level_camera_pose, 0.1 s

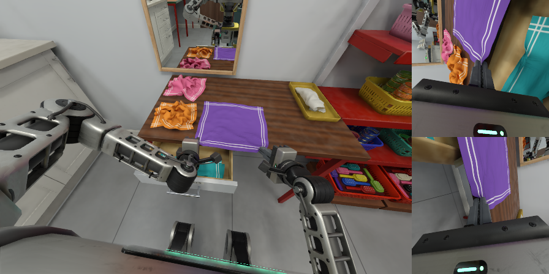R 217 429 292, -16 48 86, 5 -87 50, 2. L -38 424 324, 10 49 87, -5 87 -48, 2. Base. Head 8 50. Camera 1164, 0 77 64, 100 0 0
R554607323484548586505413550002 L490606331510549587495587452002 B500500500 E500500

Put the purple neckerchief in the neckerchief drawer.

R554607323484549586506414550000 L490607331510550586494587451000
